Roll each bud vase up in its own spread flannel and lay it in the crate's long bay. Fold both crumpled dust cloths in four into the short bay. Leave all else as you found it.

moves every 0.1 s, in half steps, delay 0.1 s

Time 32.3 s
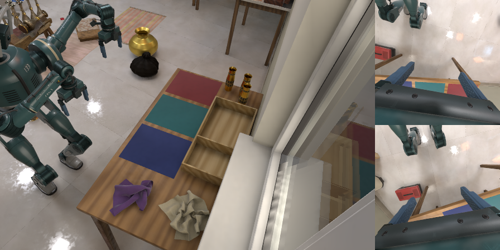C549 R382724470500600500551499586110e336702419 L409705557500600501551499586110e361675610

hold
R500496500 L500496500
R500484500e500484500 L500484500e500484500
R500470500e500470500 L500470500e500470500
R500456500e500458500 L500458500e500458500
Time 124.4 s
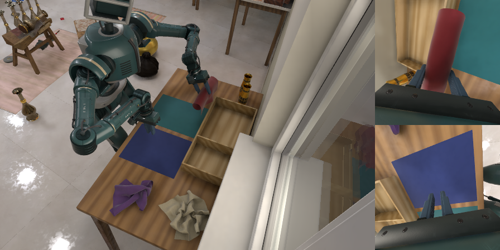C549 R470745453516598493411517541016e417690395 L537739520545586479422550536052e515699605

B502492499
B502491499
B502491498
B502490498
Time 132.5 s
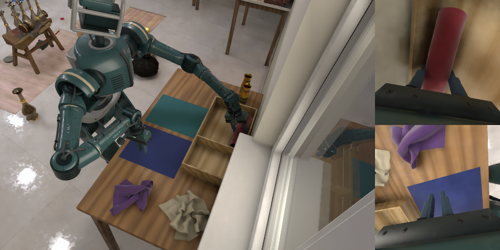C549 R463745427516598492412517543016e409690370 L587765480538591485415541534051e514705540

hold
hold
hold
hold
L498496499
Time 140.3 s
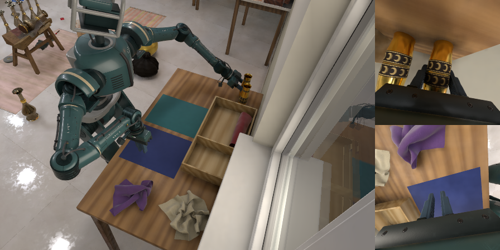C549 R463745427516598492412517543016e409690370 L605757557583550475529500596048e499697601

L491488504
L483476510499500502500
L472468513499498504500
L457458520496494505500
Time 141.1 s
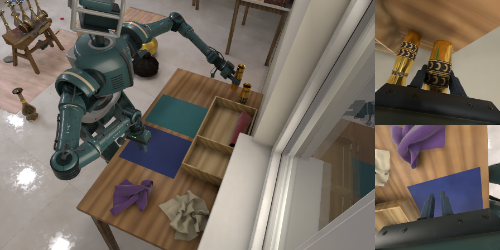C549 R463745427516598492412517543016e409690370 L587745564579558479520508598048e487687615

L425468525490486522500
L431476510490484522500
L437484495490482522500
L442490478489480526500
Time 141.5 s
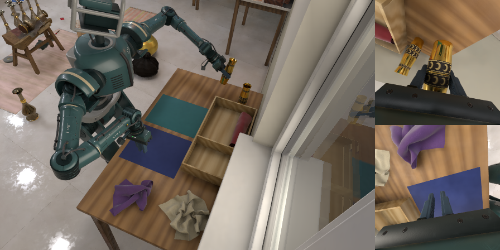C549 R463745427516598492412517543016e409690370 L572740567571568483506518598048e477683622

L445498466488480528500
L447502459486480527500
L448502457486478527500
L448500457486480527500
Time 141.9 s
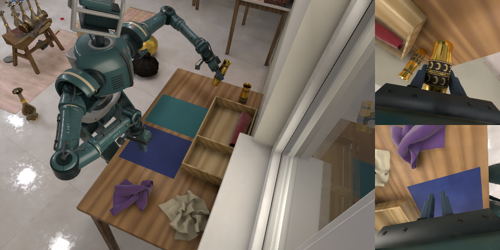C549 R463745427516598492412517543016e409690370 L560740559558580486486527595048e479683621

L448502457486480527500
L448502457488480528500
L446502456488480528500
Re502500501 L448502457488480528500e520492487
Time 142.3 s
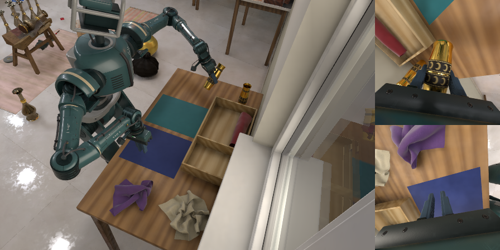C549 R463745427516598492412517543016e409690370 L548741549542589485466531589048e483683618

L448502457487480525500
L448502455487480525500
L445506452488480530500
L447510444486478529500
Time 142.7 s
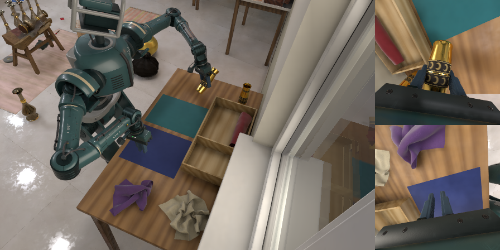C549 R463745427516598492412517543016e409690370 L537742539526595481447530579048e488683615

L448516440486478527500
L449522436486480527500
L451524435486482527500
L451524435486482527500
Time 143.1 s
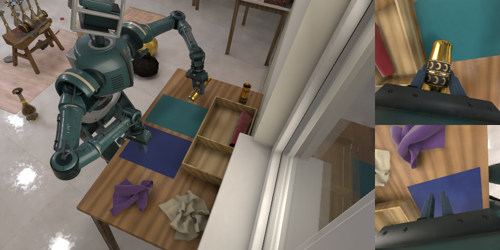C549 R463745427516598492412517543016e409690370 L527746528512596476432526568048e493684610

L449524434486480527500e533506463
L450522433487480525500e530508467
L452522433489480526500
L450524433486480527500
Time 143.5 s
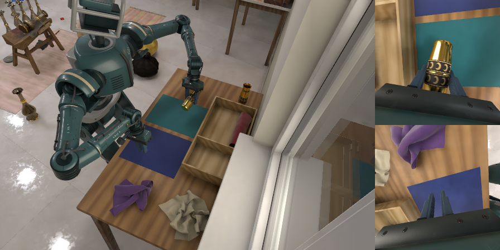C549 R463745427516598492412518543016e409690370 L517751513497594467418517555048e500686603

L451522435486480527500
L456518440487482525500
L463516446490484522500
L473512462492488514500
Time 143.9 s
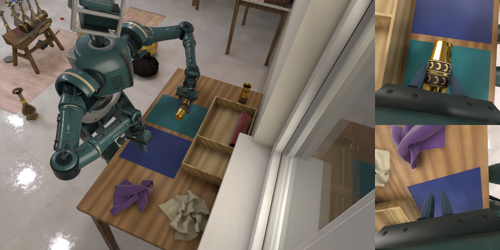C549 R463745427516598492412517543016e409690370 L506756498483589457409503541048e506693594

L480506476495492509500
L491502489496496505500
hold
L500498500
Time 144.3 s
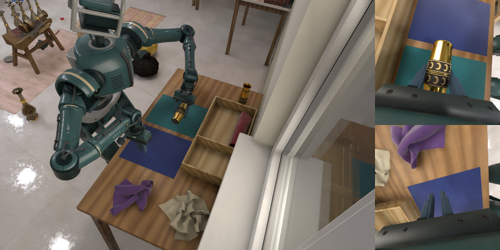C549 R463745427516598492412517543016e409690370 L504758495481587454407499537048e507694592

L500498500e503492497
hold
hold
B499501500
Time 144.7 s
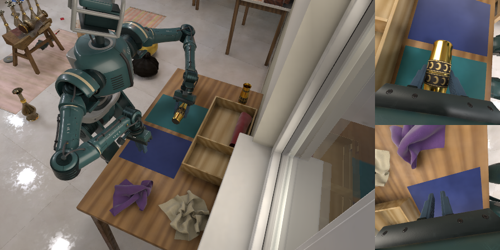C549 R463745427516598492412517543016e409690370 L504758495481587454407499537048e507694592

B492505500
B480513500
B469520500
B465523500
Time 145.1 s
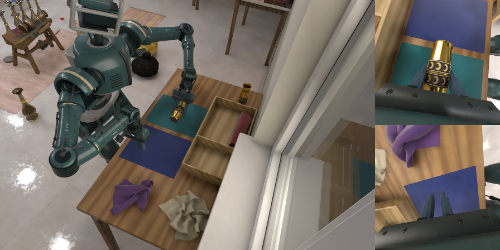C549 R458745434516599493412517544016e404690378 L499758502481587454407499537048e502694599

B471519500
B484510500
hold
hold
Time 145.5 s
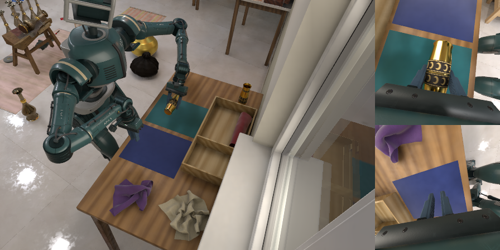C549 R452745442516598492412518543016e398690386 L493757510481586453407500537048e496694607

hold
hold
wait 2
L500502500
L500506500
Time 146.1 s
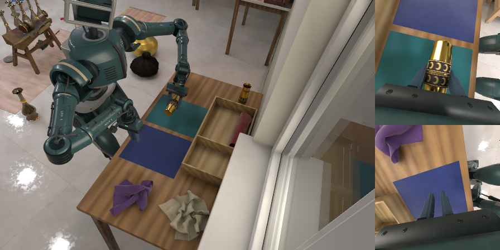C549 R453745441516598492412517543016e399690385 L494758509481587454407499537048e496694607

L501514498
L501522496
L502528494
L504530495
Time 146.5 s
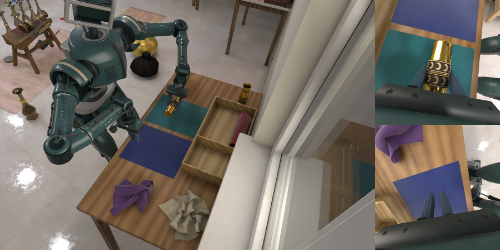C549 R453745441516598492412517543016e399690385 L494761509481587454407499537048e497695606

L503526497
L503522497501500498500
L501516498
L501510498
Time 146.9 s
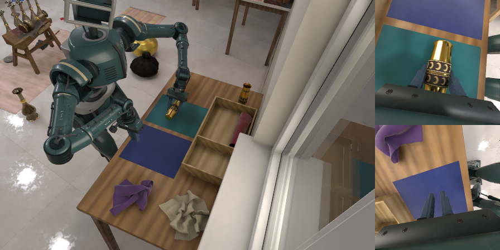C549 R453745441516598492412517543016e399690385 L494767508481587454407500537048e497698604

L500504500
L500500500
hold
hold
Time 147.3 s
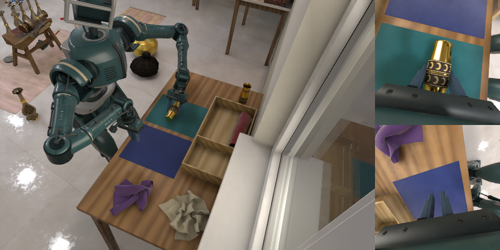C549 R453745441516598492412517543016e399690385 L494768508482587454407500537048e497699604

L500500500
L500504500
L500506500
L500506500
L500506500
